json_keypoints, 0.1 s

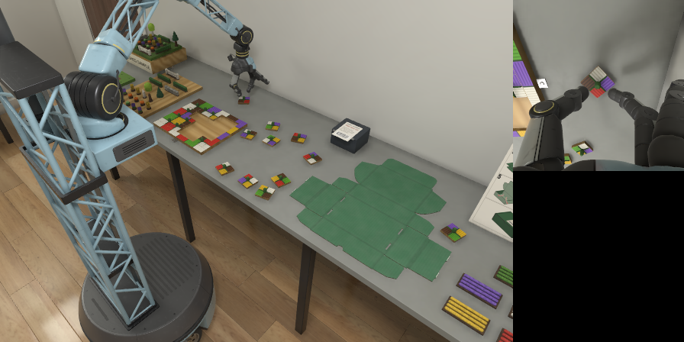R 811 155 63, -1 0 -100, 100 -8 -1, 34, tips 0 -29 176, 30 122 159, 0 28 178, -30 124 158. Base. Camera -286 -1078 999, 51 54 -66, 71 -70 -2
{"arm": {"points": [812.0, 154.2, 183.1, 784.6, 156.7, 63.3, 838.1, 152.5, 63.0], "thumb": [0.0, -29.4, 176.0], "index": [30.3, 122.2, 159.3], "middle": [0.0, 27.5, 178.1], "ring": [-30.3, 123.9, 157.7]}, "base": [0.0, 0.0, 0.000]}

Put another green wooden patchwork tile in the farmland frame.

{"arm": {"points": [811.4, 155.2, 177.9, 785.4, 157.6, 58.1, 836.4, 153.6, 57.8], "thumb": [0.0, -27.4, 176.0], "index": [30.3, 125.2, 157.3], "middle": [0.0, 25.5, 178.1], "ring": [-30.3, 125.1, 156.7]}}
